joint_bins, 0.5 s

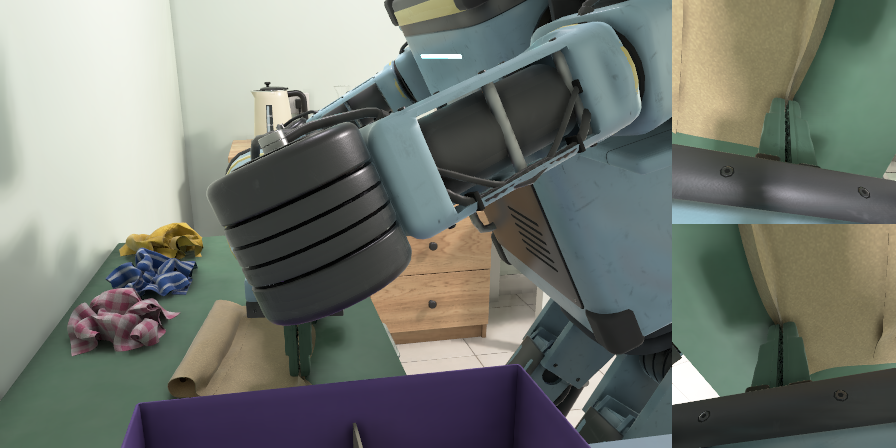R joints 83 25 -86 121 60 -96 11, 335 -56 793, 0 0 -100, 99 -13 0, 2. L joints 99 29 -101 121 68 -81 -3, 356 84 793, 0 0 -100, -99 13 0, 2. Torso joints 417. Base. Camera 371 716 1153, -10 -95 -28, -99 11 -4

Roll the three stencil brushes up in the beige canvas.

127 130 136 131 158 124 115 7 125 128 137 132 157 120 140 7 128 128 128 128
